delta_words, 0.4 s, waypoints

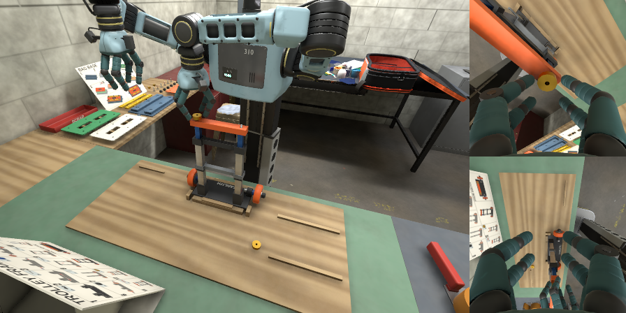R -309 213 656, 1 100 1, 29 -1 96, 40, tips 18 -28 131, 19 28 131, -19 28 131, -19 -28 131. L -112 289 632, -3 100 8, -91 0 -42, 35, tips 19 26 131, 19 -26 131, -19 -25 131, -19 25 131. Base. Camera 652, 1 58 81, 100 -3 0

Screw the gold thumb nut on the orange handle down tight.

R right 0 tipaway 0 close 1t500500500i500500500m500500500r500500500 L left 11 up 1 near 14 ccw 59 open 1t500500500i500499500m500501500r500499500 B500500500
